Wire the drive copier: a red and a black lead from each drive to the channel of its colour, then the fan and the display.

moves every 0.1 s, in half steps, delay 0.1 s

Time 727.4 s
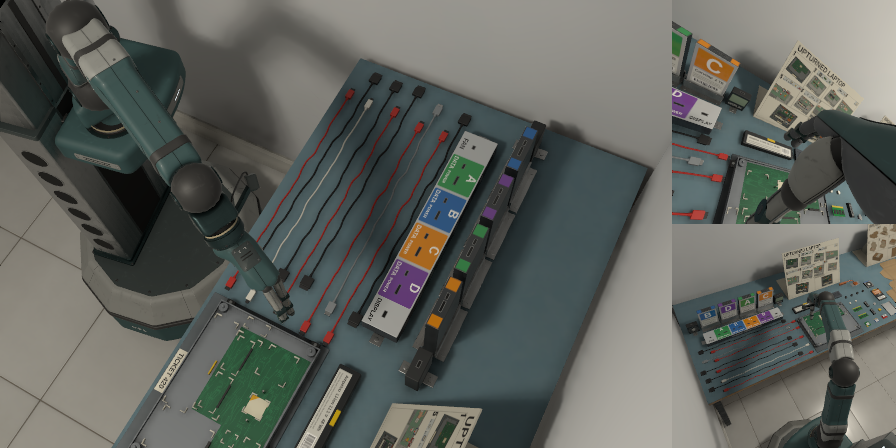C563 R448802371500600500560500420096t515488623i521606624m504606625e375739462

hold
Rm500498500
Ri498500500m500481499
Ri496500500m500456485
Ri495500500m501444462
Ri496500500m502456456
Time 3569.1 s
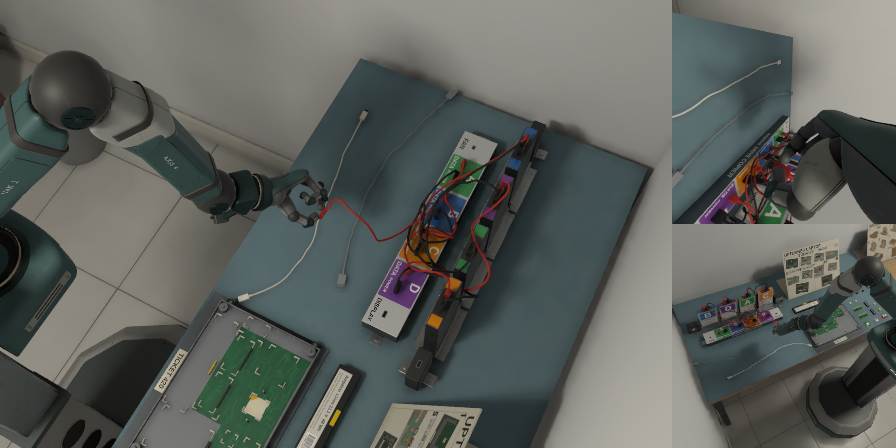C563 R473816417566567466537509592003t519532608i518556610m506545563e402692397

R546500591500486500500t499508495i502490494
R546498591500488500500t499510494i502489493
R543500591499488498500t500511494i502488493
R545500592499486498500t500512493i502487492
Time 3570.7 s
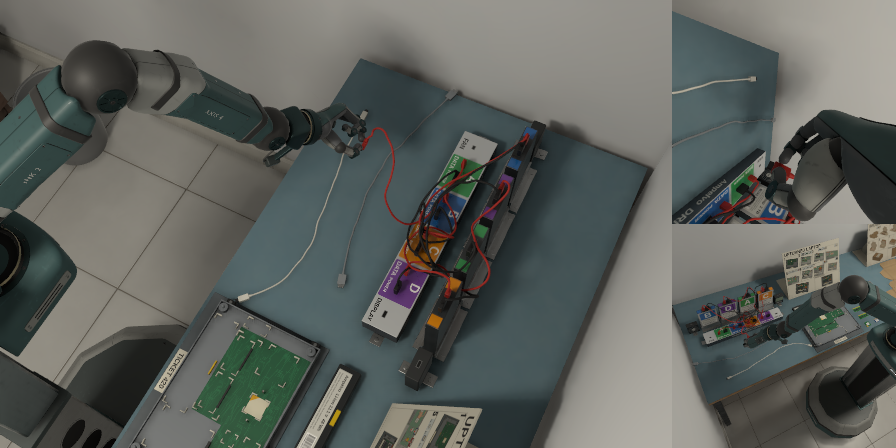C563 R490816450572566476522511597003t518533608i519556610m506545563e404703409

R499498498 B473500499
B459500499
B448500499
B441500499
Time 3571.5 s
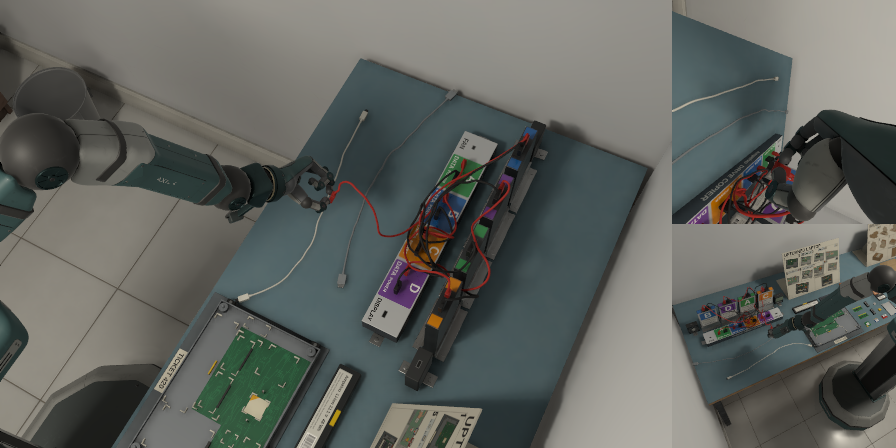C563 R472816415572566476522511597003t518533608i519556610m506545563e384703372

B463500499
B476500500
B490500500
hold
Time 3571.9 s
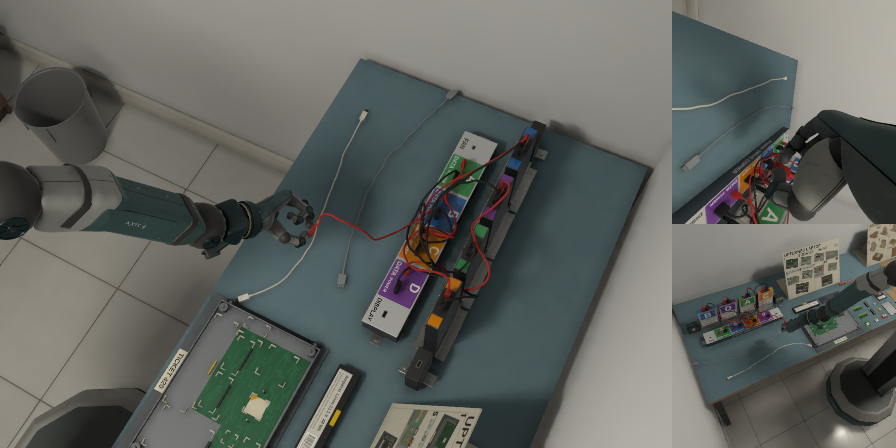C563 R465815402572566476523510597003t518533608i519556610m506545563e379703362

hold
hold
hold
R529516472499510508500 B500500500
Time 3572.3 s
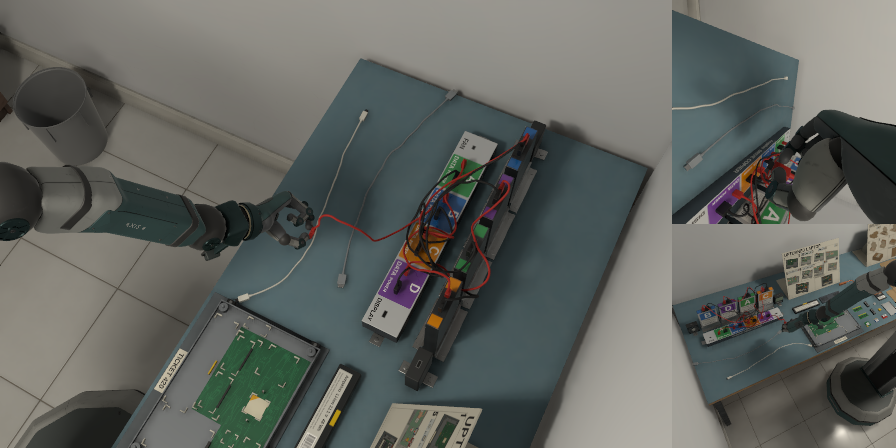C563 R465816403572566476523511597003t518533608i519556610m506545563e379703362

R559532446498518517500
R570540434499520518500
R561538436500518516500t500508496i502490494
R549538446499514508500t500509495i502489493
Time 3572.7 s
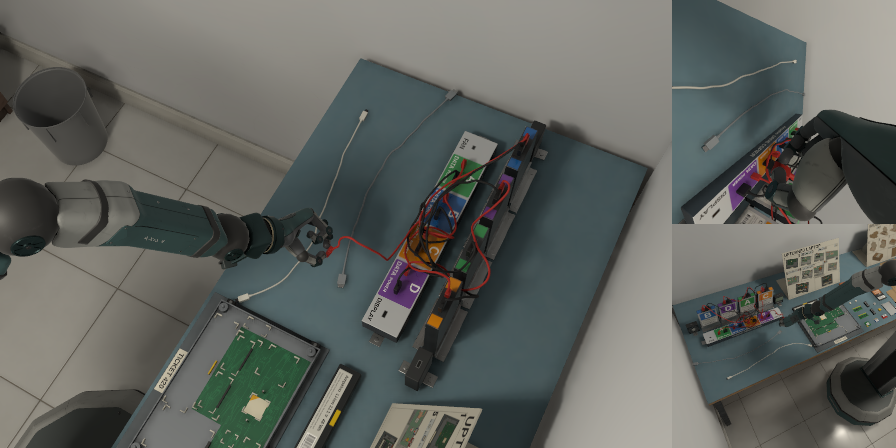C563 R476823392561573468533514593003t518533608i519556610m506545563e386712357

R540536458500510503500t501510494i502488492
R532530467500508500500t501511494i501487492
R523522477t500508495i501490494
R511512488500502500500t500506496i502492495
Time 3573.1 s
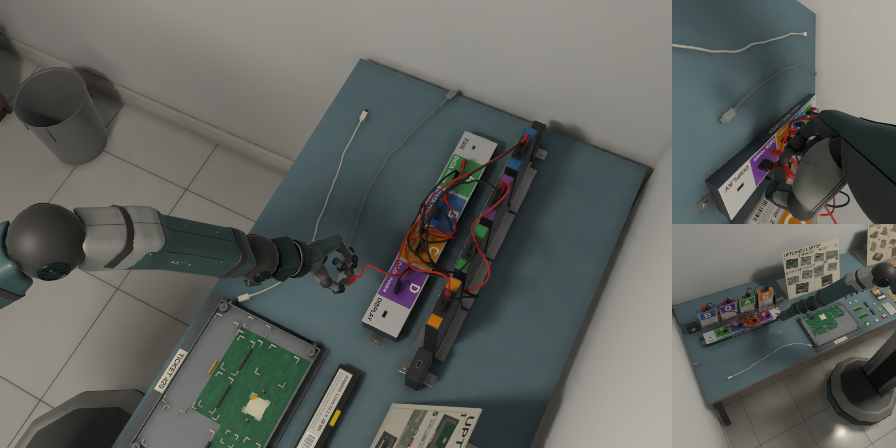C563 R484830383556574463539515591003t519532608i519556610m506545563e390720354

Ri501492495
hold
hold
hold
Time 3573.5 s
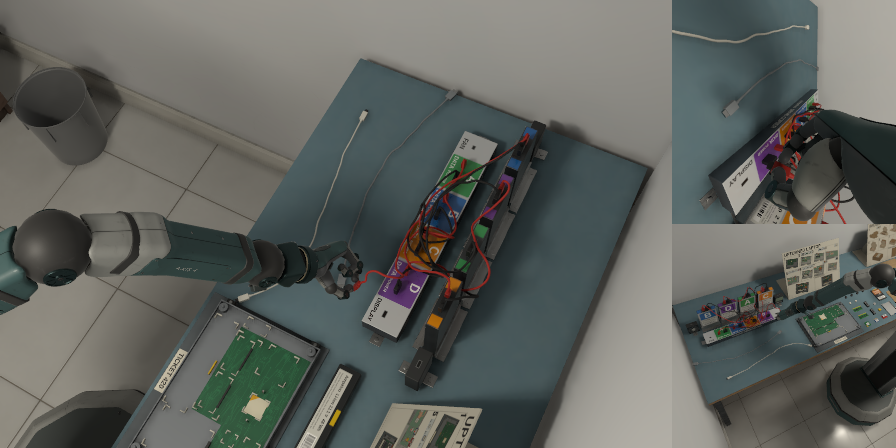C563 R485831382556574463539516591003t519533608i519556610m506545563e391720354

R512506496497496487500
R523512490494490474500
R524514486494490469500t499507496i501491495
R526512484492492468500i501492495
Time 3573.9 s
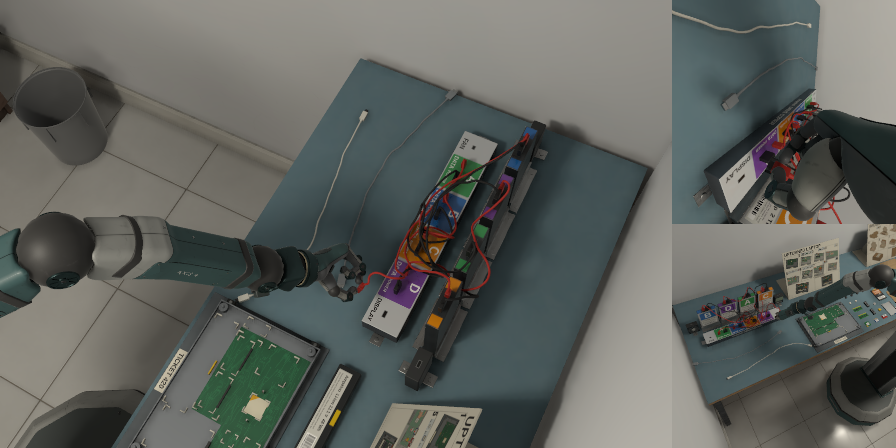C563 R489832381566566464537513592003t519532608i519556610m506545563e392724354

R529518482494494469500
R534526478493496472500
R532536479495498484500t500508495i502490494
R525542483498502494500t500509495i502489494
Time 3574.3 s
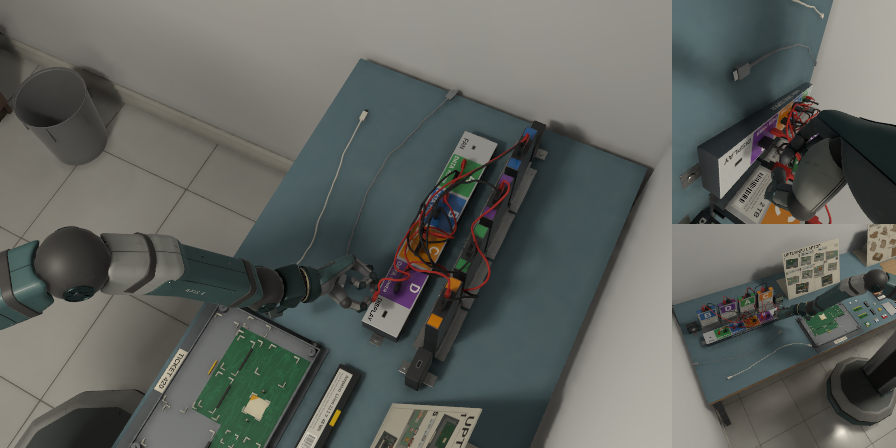C563 R496836377579549464536510593003t519532608i518556610m506545563e395735352

R514540492t500508495i502490494
R505534496t500506496i502492495
R500520500
hold
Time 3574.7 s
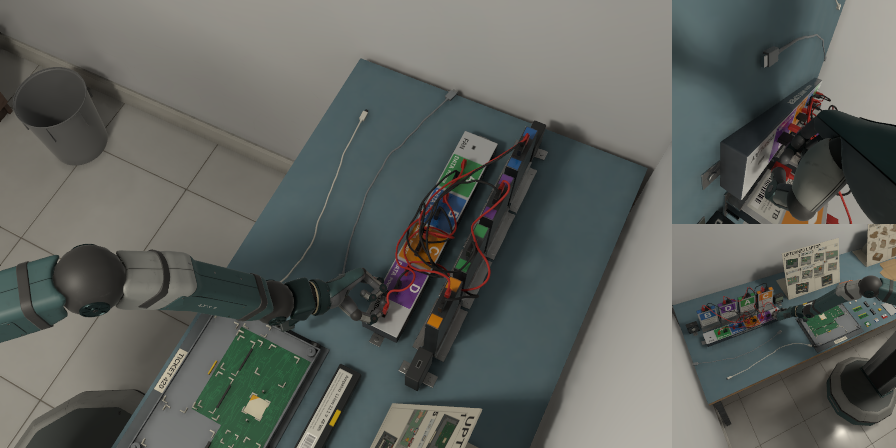C563 R498844375579549463537510592003t519532608i519556610m506545563e396743351

hold
hold
hold
R500500500502500499500
hold
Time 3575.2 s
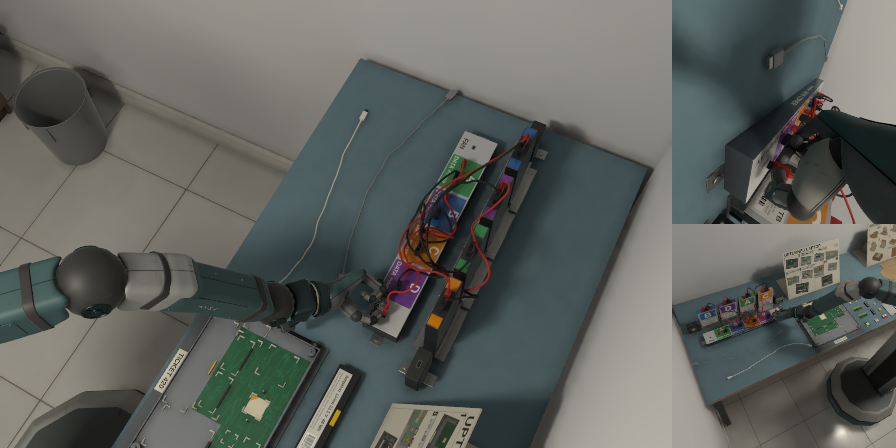C563 R498844375579548463537510592003t519532608i519556610m506545563e395743351

R500502500500500497500
R502502499
R500502500502500499500
hold
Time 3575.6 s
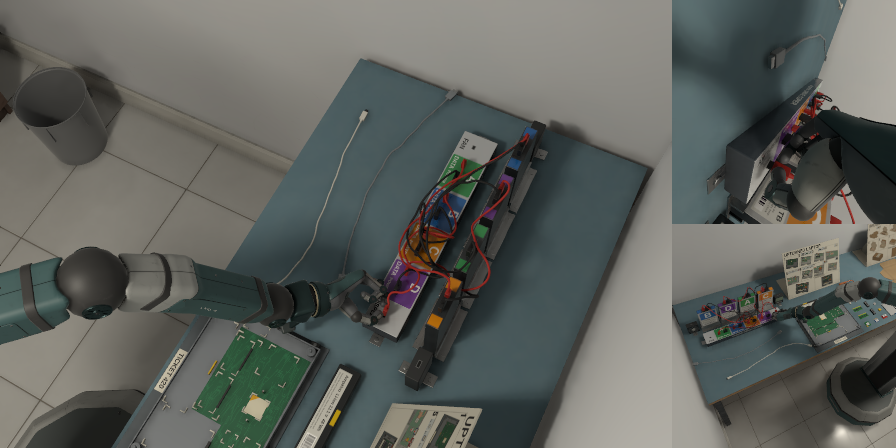C563 R499844375580548463537509592003t519532608i519556610m506545563e396744351

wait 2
R500502497
hold
R502504499500500500500
R500504500
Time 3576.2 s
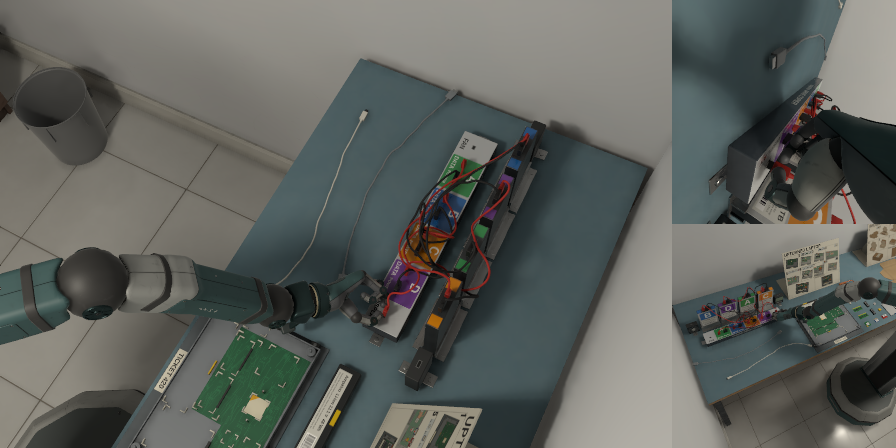C563 R499845375580548463537509592003t519532608i519556610m506545563e396745351

hold
hold
hold
R500500500502500499500
R498502501505502496500
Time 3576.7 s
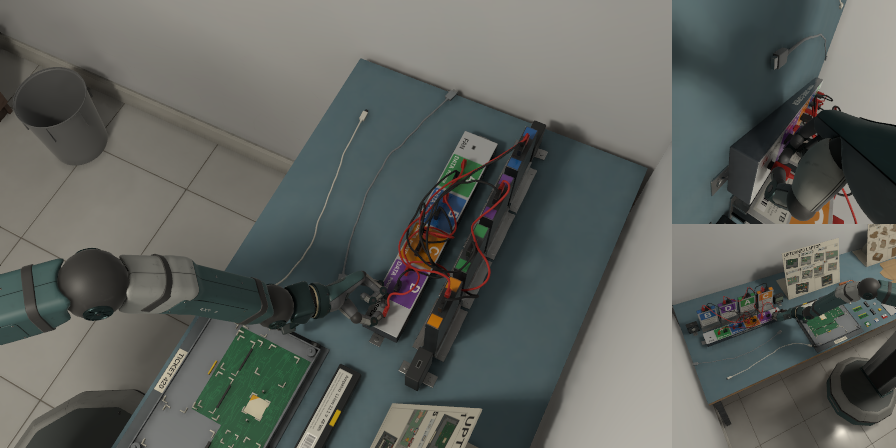C563 R498845375580548463537508592003t519532608i519556610m506545563e396745351

R497502500508502497500
R497502500506502498500
hold
R500500500502500499500
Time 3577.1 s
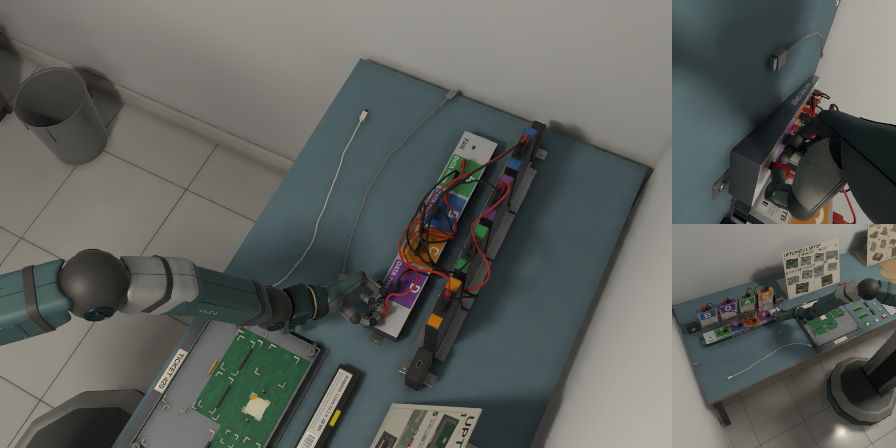C563 R498846375580547464539504592003t519532608i519556610m506545563e396746351

hold
hold
R500500500502500499500
hold
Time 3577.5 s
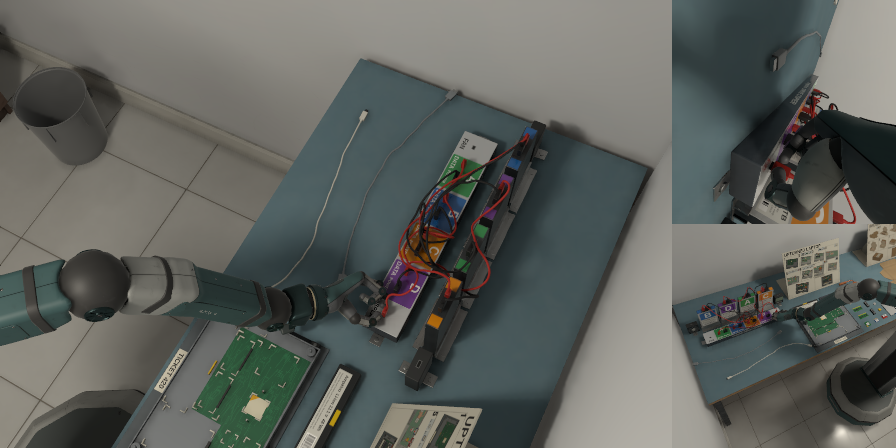C563 R498846375581547464539503592003t519532608i519556610m506545563e396746351

R497502500503502498500
R497502500
R499502498502502499500
R500500500
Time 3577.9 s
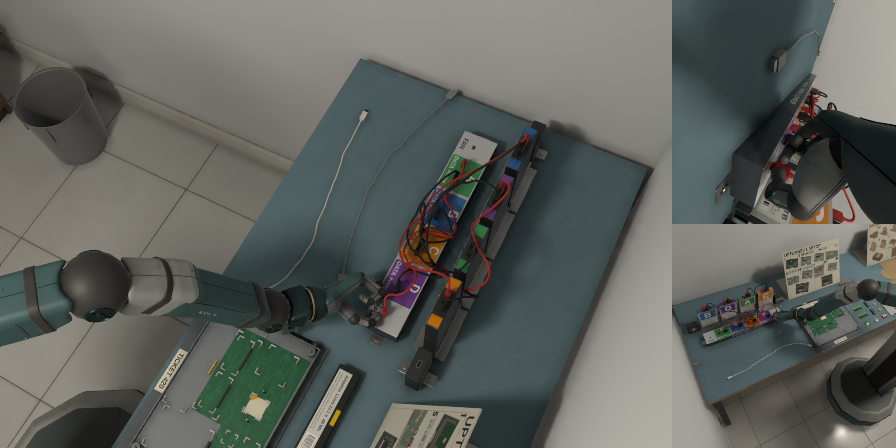C563 R498846375581547465540501592003t519532608i519556610m506545563e396747351

hold
R500500500500500500500
R500500500
R500502500498500501500
R501502502497498502500
R501502502497498502500
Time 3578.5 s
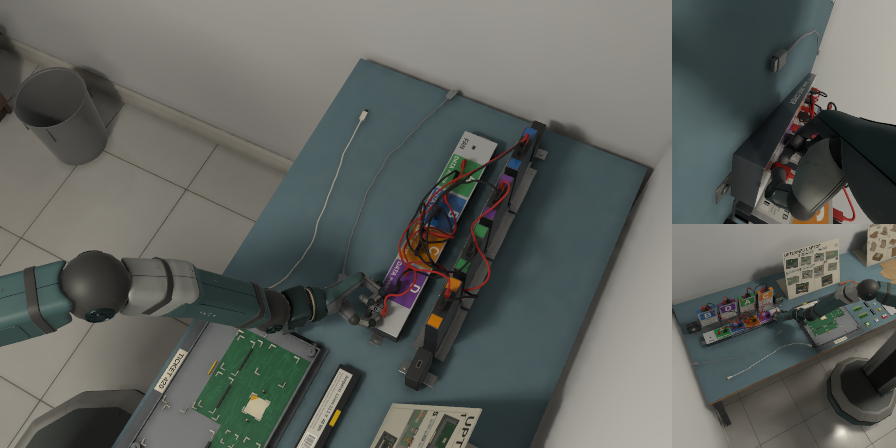C563 R498846375581547464540501592003t519532608i519556610m506545563e396747351

R500502500497498502500
hold
hold
R500502500502500499500
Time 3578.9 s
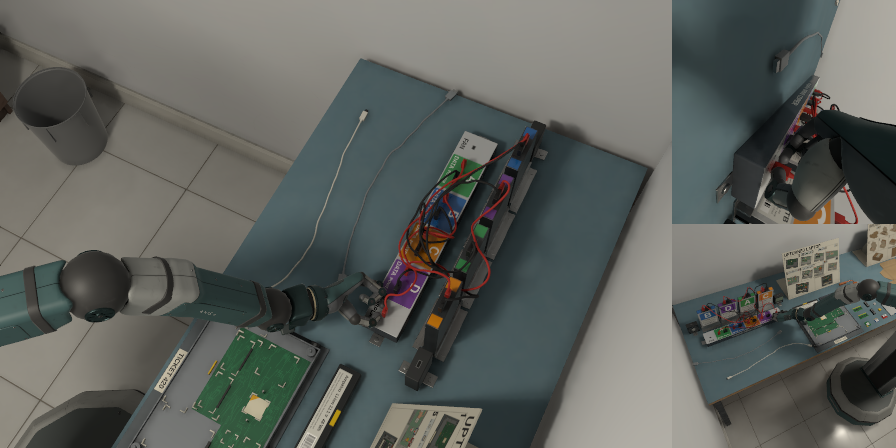C563 R498847375580547464539504592003t519532608i519556610m506545563e396747351

R500502500503502498500
R500502500503502498500
R500504497503502498500t499507496i501492496
hold
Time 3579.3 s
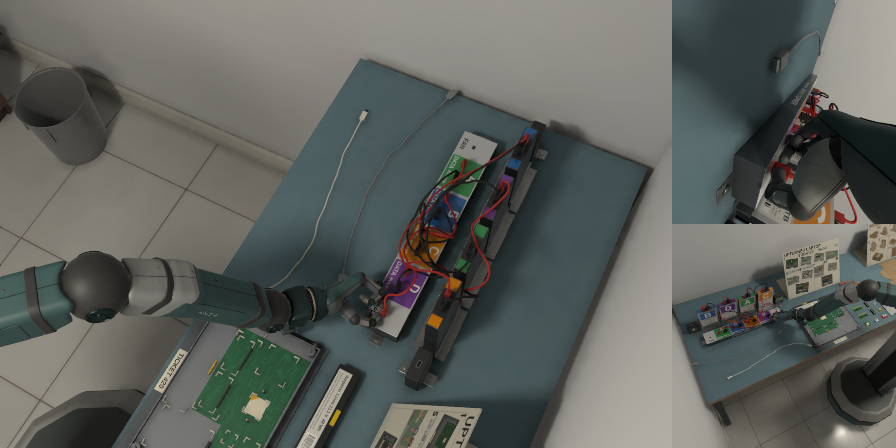C563 R498847375581547464540501592003t519532608i519556610m506545563e396748351

Rt500509495i501490495
Rt501510494i502489493
Rt501511494i502488493
Rt501512493i502486491
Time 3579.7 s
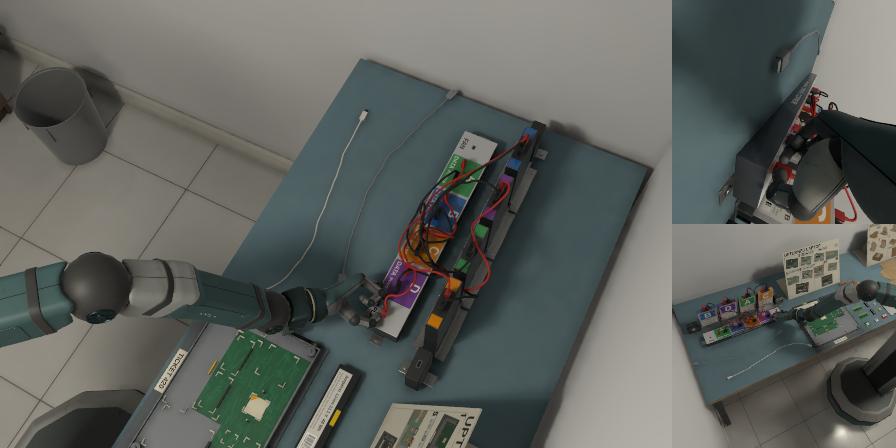C563 R498847375581546465540500592002t518533607i521556610m506545563e396748351

R498506501500500503500t501512493
R498506501497500502500t502512493
R500504500i502485490
R500502500498500501500t502509495i502488493
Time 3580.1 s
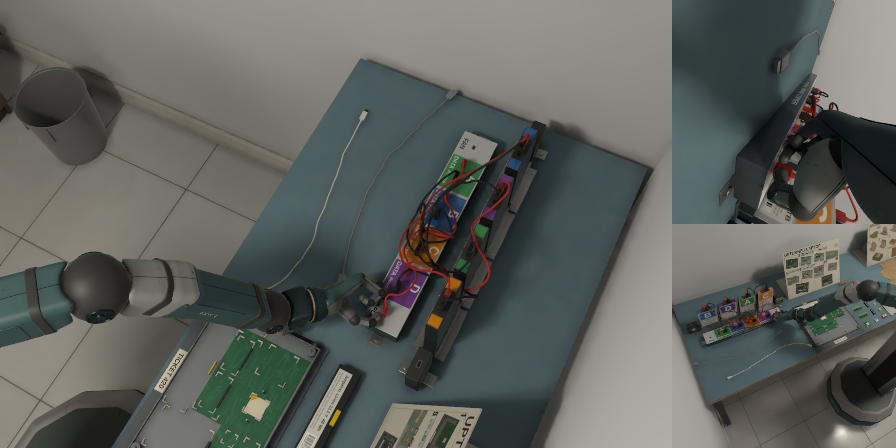C563 R498847375581547464540501592002t517533607i518557611m506545563e396748351

R500502500498500501500t502508496i502489494
Rt502509495i503488493
Rt502510494i503487491
Rt502511494i502486491
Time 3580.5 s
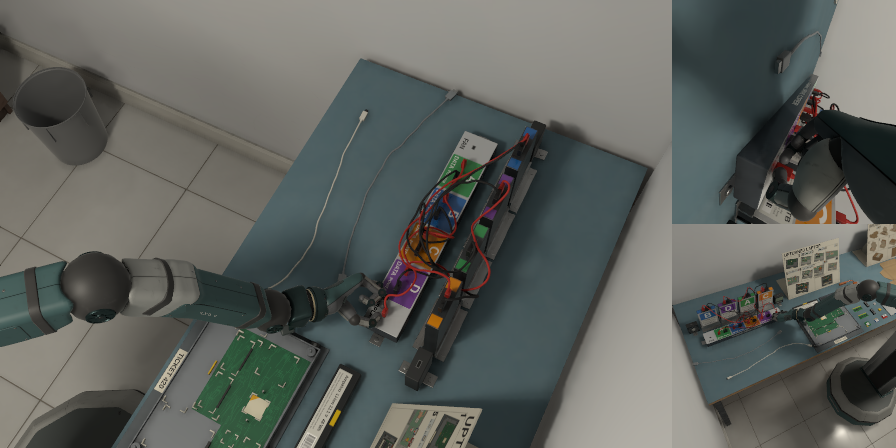C563 R498847375581547464539502592002t518533607i521556611m506545563e396748351

R499508498t502512493i500485490
Ri503485490
hold
R500500500
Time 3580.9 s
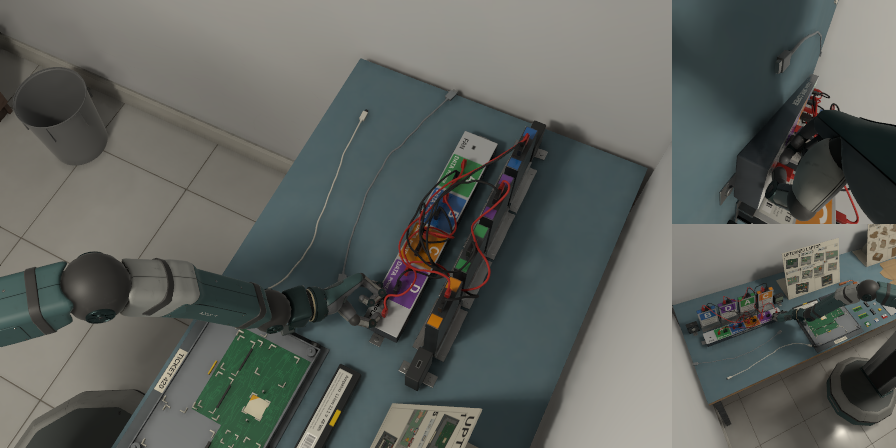C563 R498847375581547464540502592002t518533607i518557610m506545563e396748351

R500494500
R501490502t501511494i503486491
R503488500t500508496i502490494
R502490499t500506497i502491495
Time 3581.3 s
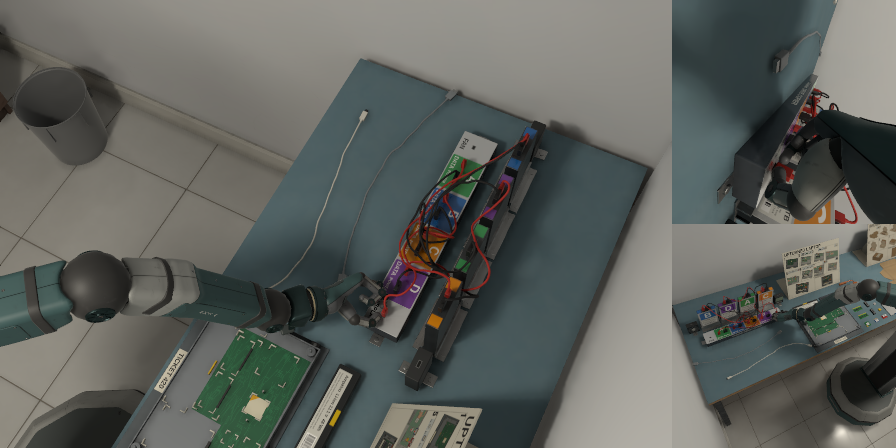C563 R498846375581547464539502592003t519533607i518556610m506545563e396746351

hold
R500498500
hold
hold
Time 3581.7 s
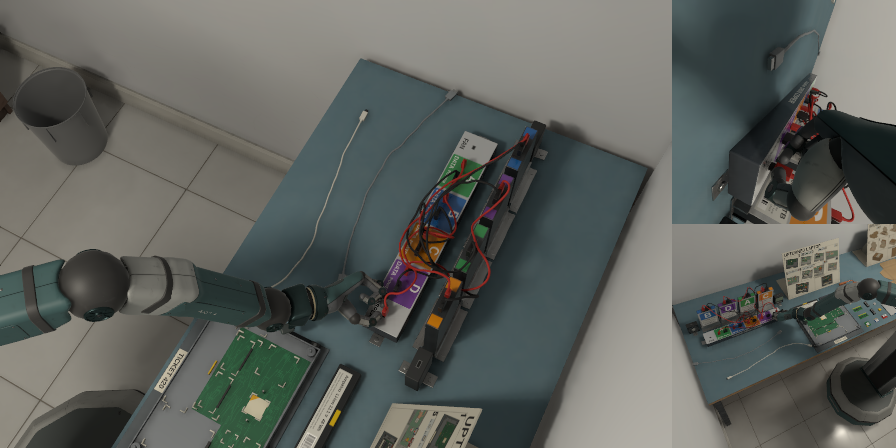C563 R498845375581547464540502592003t519533607i519556610m506545563e396746351

hold
hold
R500500503493498508500
R500498503487496516500
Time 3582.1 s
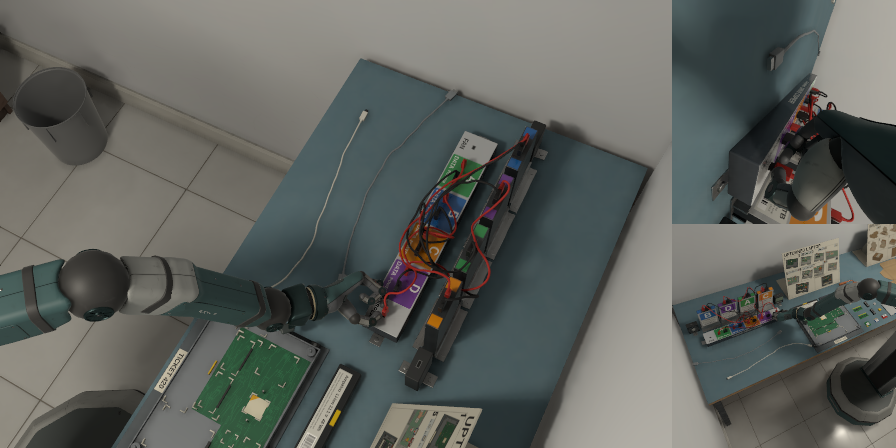C563 R498845375580548464539504592003t519533607i519556610m506545563e396745351

R501498502487496516500t500507496i501491494
R501500502490496513500t500506496
R501500502495498509500
hold
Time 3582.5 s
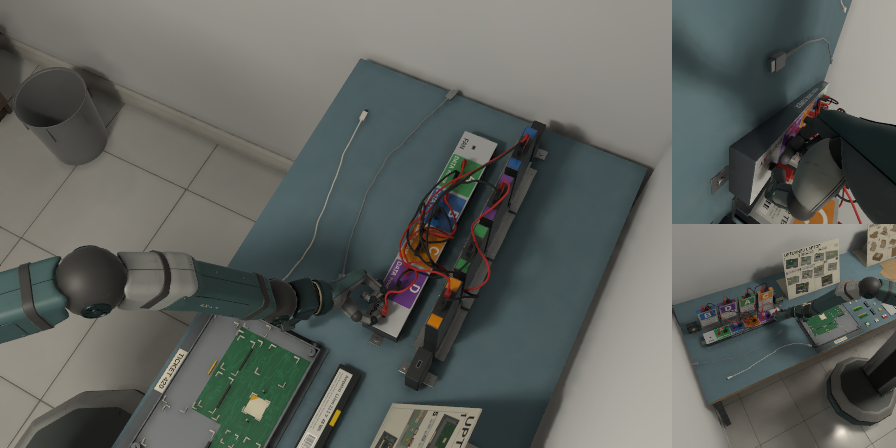C563 R498845375576553462536515592003t519533607i518556610m506545563e395743351

hold
R500498500497500505500
R500498500495498509500
R500498500494498512500
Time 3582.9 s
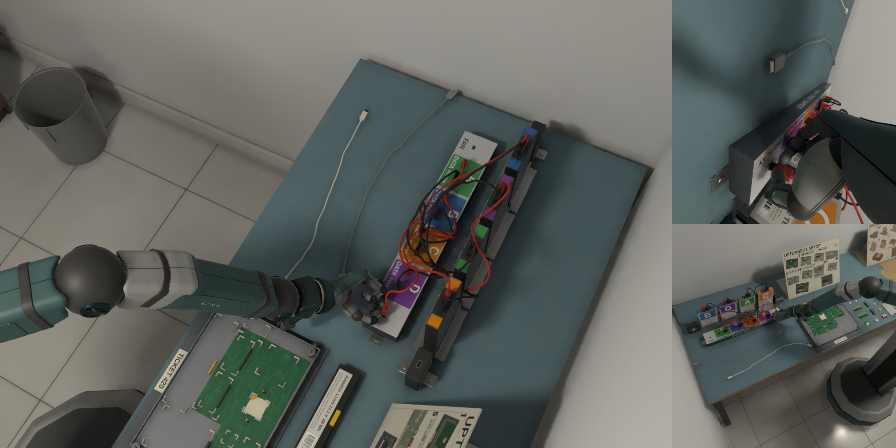C563 R498845375574555461534518592003t519533607i518556610m506545563e395742351

R498500501496498511500
hold
hold
R500500500500500500500
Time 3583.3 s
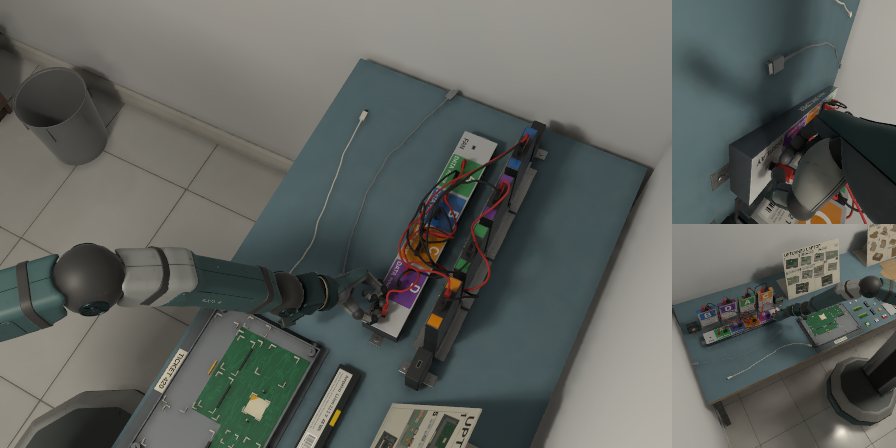C563 R498845375572558461533522592003t519533607i518556610m506545563e395741351

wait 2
R499502498
hold
R499502498
R499502498
R499504498
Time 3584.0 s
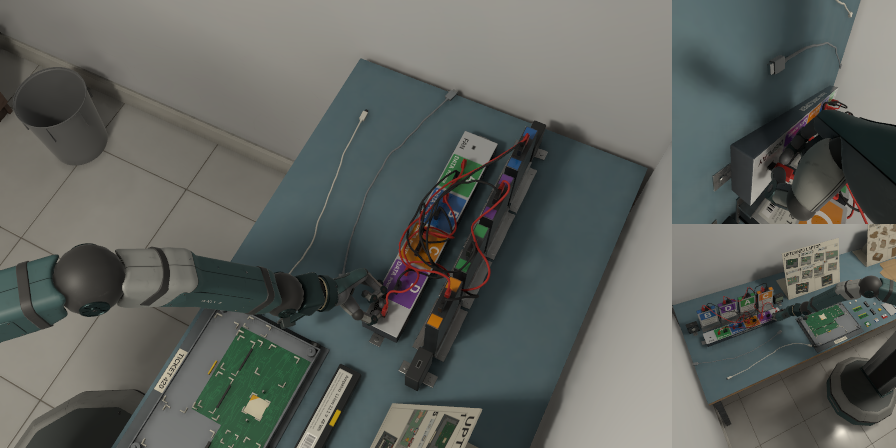C563 R498846375572557461533522592003t519533607i518556610m506545563e395742351

hold
R500502497
hold
R500502497
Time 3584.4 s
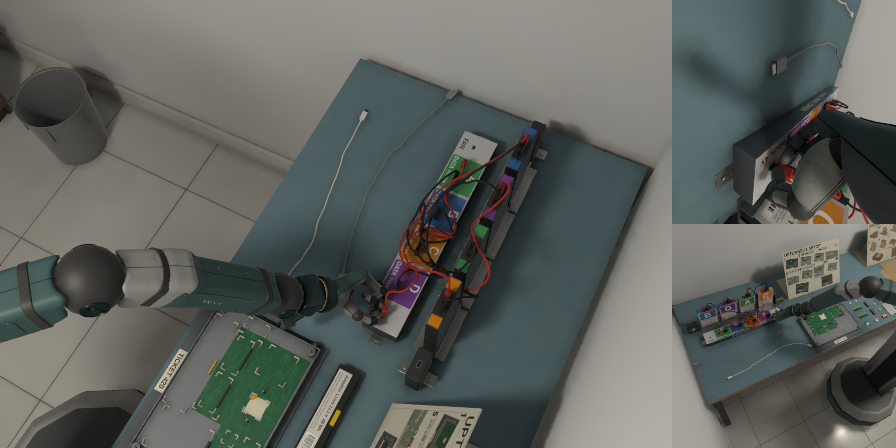C563 R498846375572557460533522592003t519533607i518556610m506545563e395742351

R500502497t499506497
hold
Rt499508496i503489493
R502502499t499509495i502488492
R503500500t500510495i502487492
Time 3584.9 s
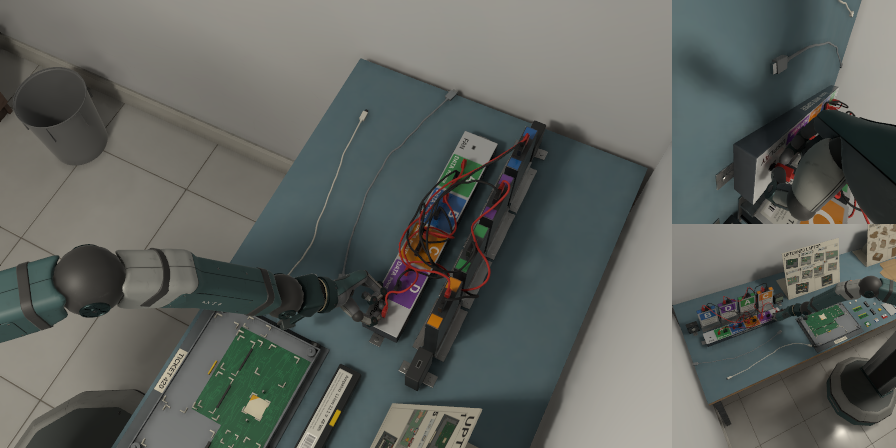C563 R498846374572557460533522592002t518533607i521556610m506545563e395742351

Rt501512493
R503506500t502510495i499494498
R502500503i501493496
Rt502510496
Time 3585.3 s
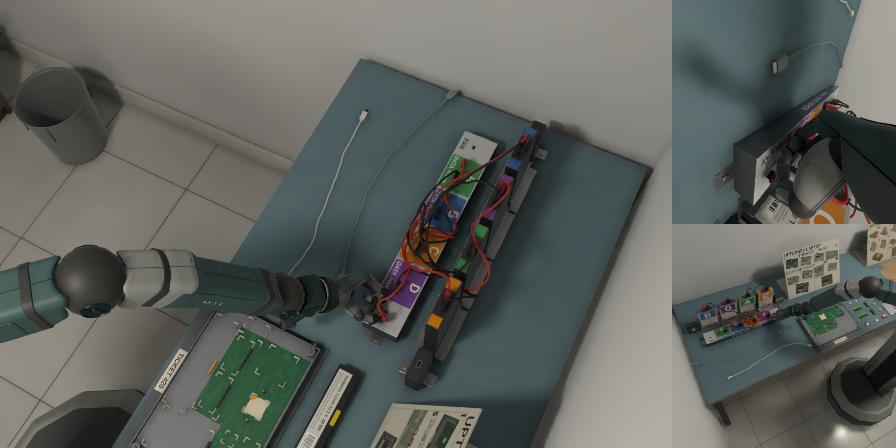C563 R498847375571558460533522592000t517538605i520548606m506545563e395743351

Rt502511495i502492495
hold
R500500500t502510495i502493495
Rt501504498i500500498m500499503
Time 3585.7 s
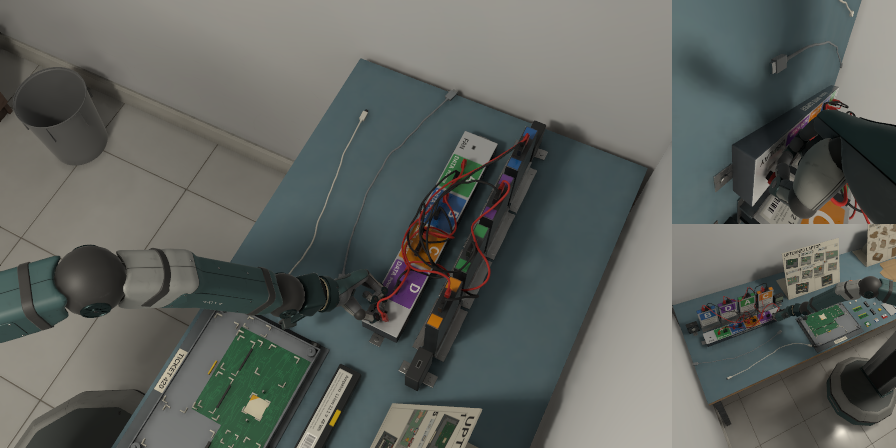C563 R498846375572558460533522592000t517539606i520549607m506545563e395743351

Rt500494500i498512500m500499507
Rt500488501i498518501m500498509
Rm500500508
Rm500500505
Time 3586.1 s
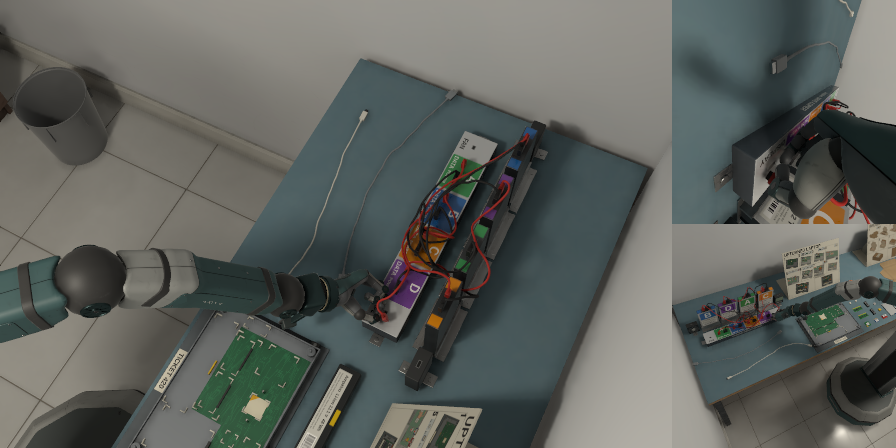C563 R498846375572557460533522592005t517532606i518562607m506543570e395743351

Rm500501503
hold
Rm500500501
hold
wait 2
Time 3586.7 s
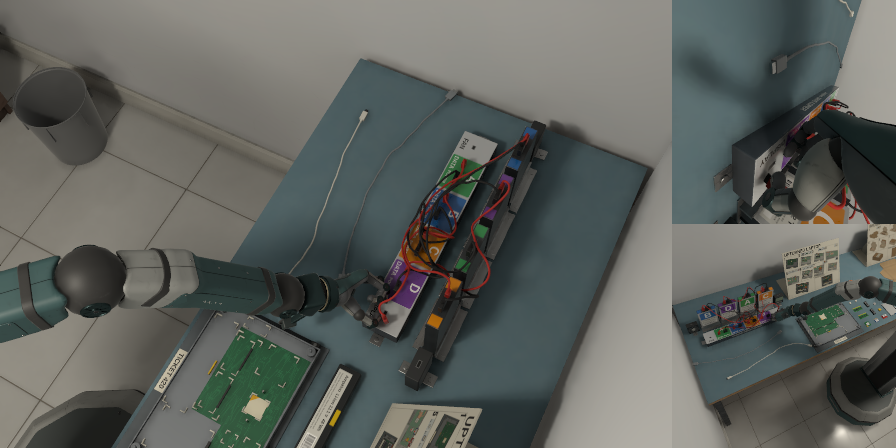C563 R498846375572557460533522592013t517527606i518567608m506543574e395743351

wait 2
R494494502
R489488506
R486486508
R486486508500498500500
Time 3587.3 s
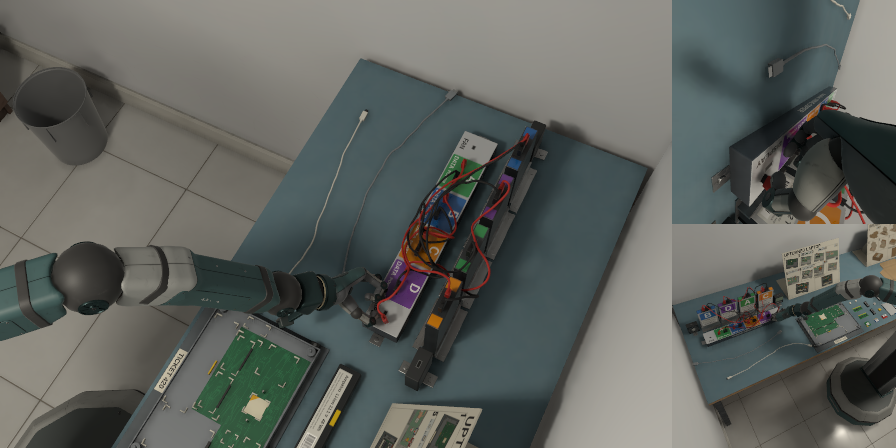C563 R496844376572558461533521592013t517527606i518567608m506543574e395739352

R485486507
R488486507501500502500
R492492503
R497498500500500500500
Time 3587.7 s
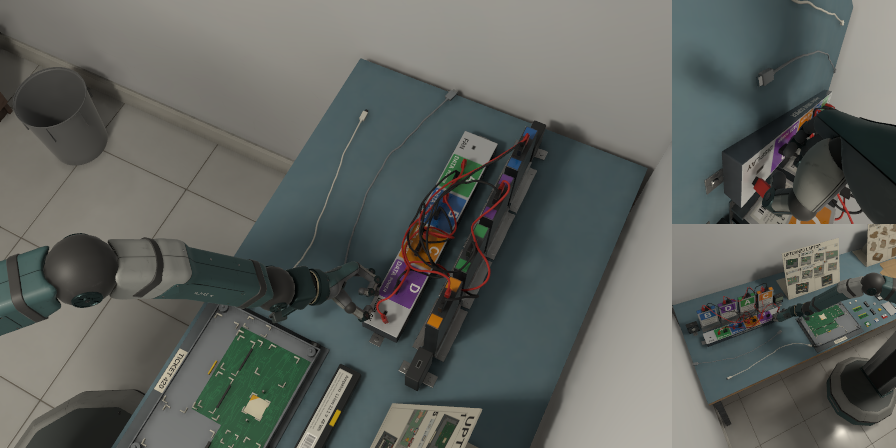C563 R494842377572558462532521592013t517527606i518567608m506543574e395735353

hold
hold
R487490503t500501500
R470482504i500499500
R454474493500500500500
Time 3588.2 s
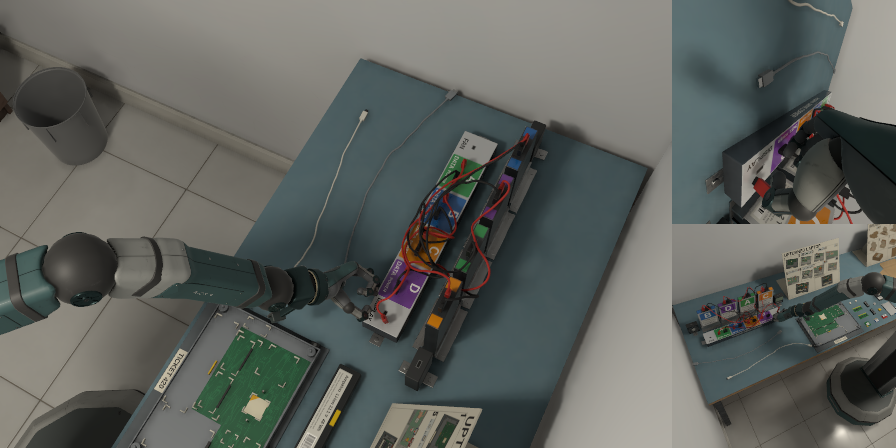C563 R492841378572558462532521593013t517527606i518567608m506543574e394732353

R446470477
R444468455504508502500
R449470439508514504500
R462480443517520505500
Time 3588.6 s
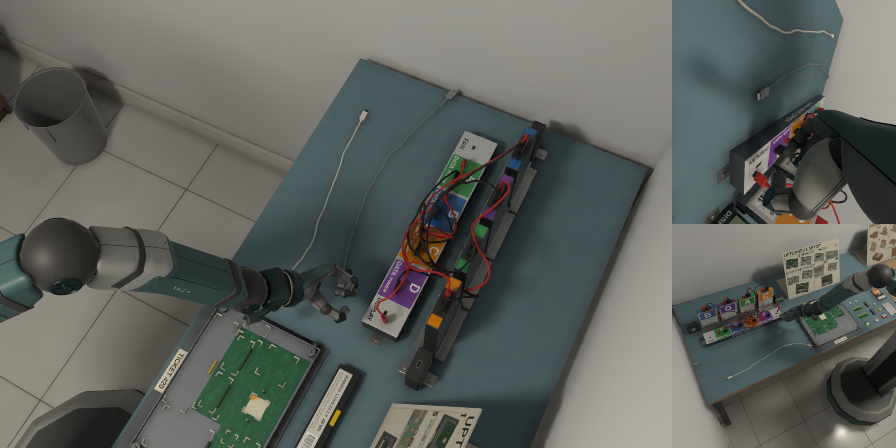C563 R480834371570559461534519592012t517528606i518566608m506543574e391718350

R479490461523524507500
R492498473526526507500
R497500480526524507500
R496500482526524507500
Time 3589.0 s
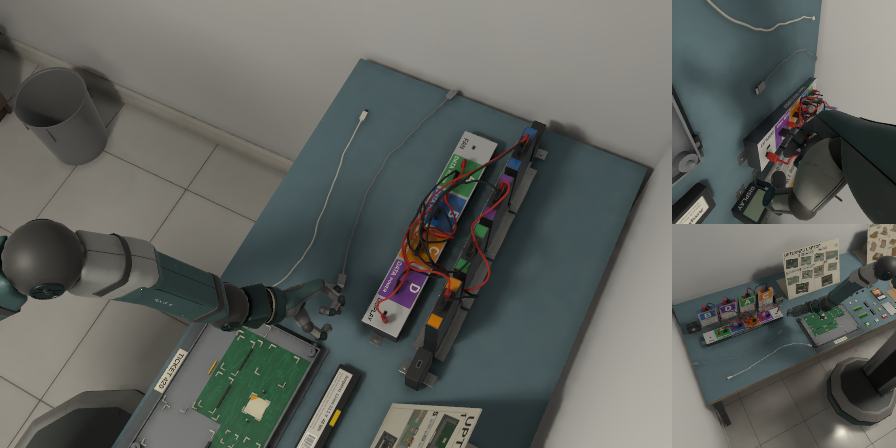C563 R476833364561569461549506587012t517528606i518566608m506543574e391714347

R498500484527524509500
R499500486529526508500
R499498486528524506500
R499498486528524506500
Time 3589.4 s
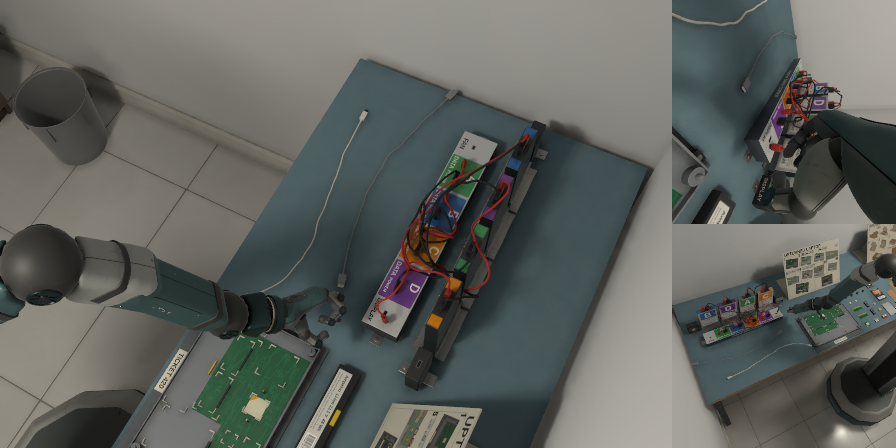C563 R475833361550580466564492576012t517528606i518566608m506543574e391714344

R499498486528524506500
R497498487528524506500
R498498488528524506500
R500498487528524506500
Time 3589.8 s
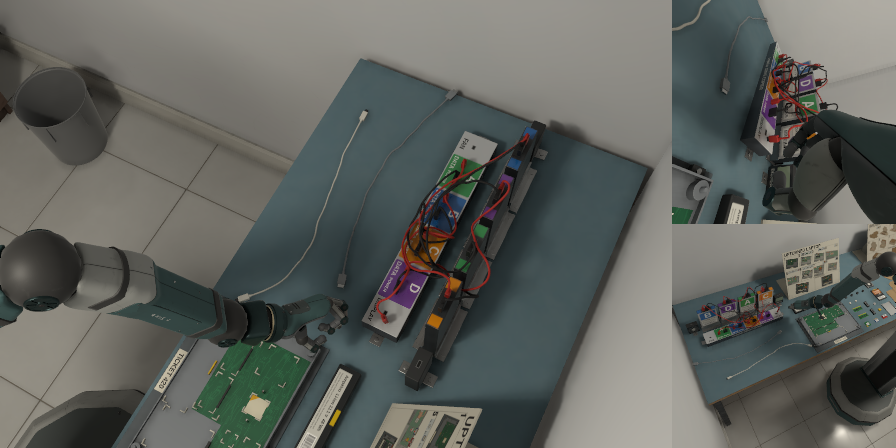C563 R474833358541588475577481560012t517528606i518566608m506543574e391713342

R500496487528524506500
R500496487528524503500
R500496487528524503500
R500496487528524506500
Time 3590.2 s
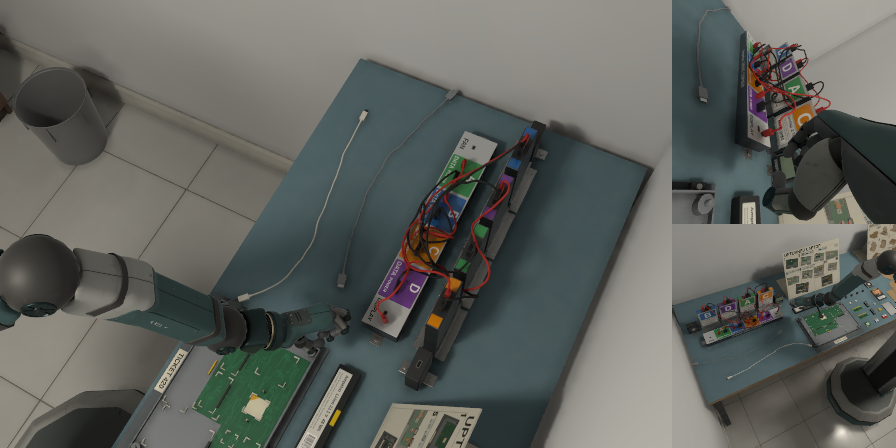C563 R474833356534593488587473541012t517528606i518566608m506543574e392712340

R501494489528524506500
R502494486528524503500
R502494486528524503500
R502494486528524503500
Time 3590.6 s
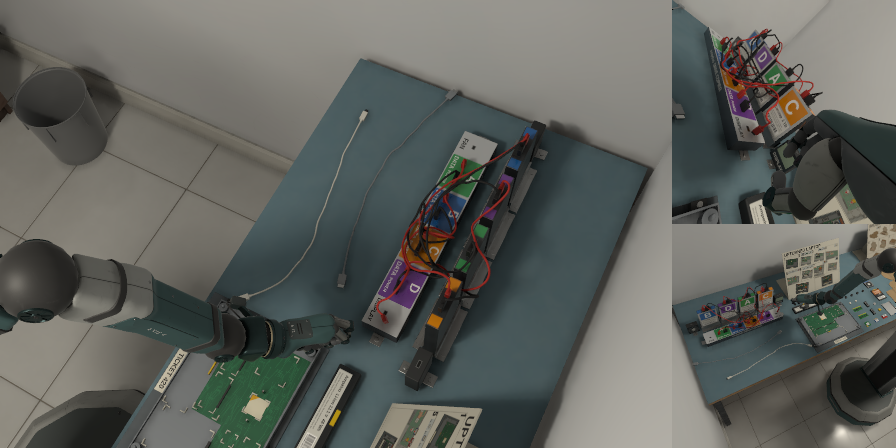C563 R474832354530595502594470518012t517528606i518566608m506543574e392711338

R503494488527522504500
R501496492515514503500
hold
hold
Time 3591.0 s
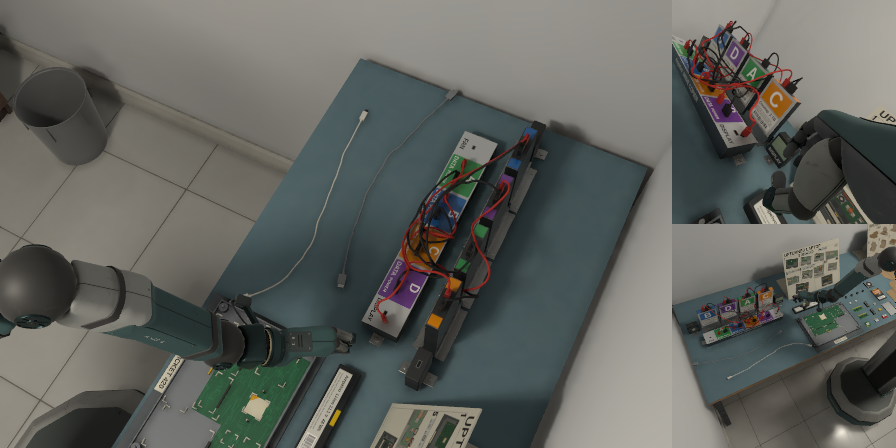C563 R474830353528595513596471501012t517528606i518566608m506543574e392711337

R500500500500500500500
hold
Rt501497504i499504506
Rt500487514i497516515
Rt500473518i497530517
Rt498466512i499533509
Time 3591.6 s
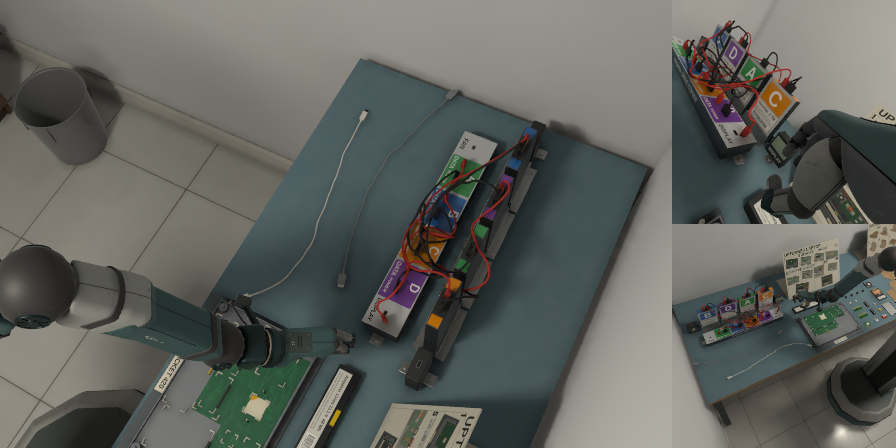C563 R474830353528595513596471501031t518516619i515583623m506543574e392711337

Rt501474504
Rt498484499i501510498
hold
hold
